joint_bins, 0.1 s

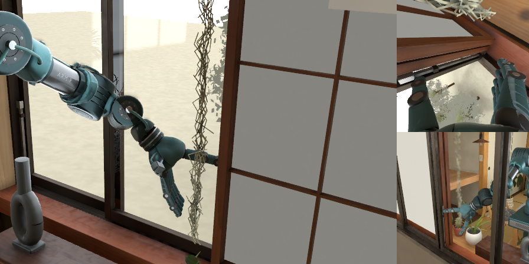R joints -89 42 87 43 18 -146, 255 698 943, 66 32 -68, -60 -33 -73, 126, tips 0 -86 139, 35 74 147, 12 74 147, -12 74 147, -35 74 147. Camera 745 -156 1416, -48 82 -32, 85 52 5

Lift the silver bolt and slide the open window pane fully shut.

129 128 128 127 127 127 255 128 129 129 128 128 128 128 128 128 128 128 128 128 128 128
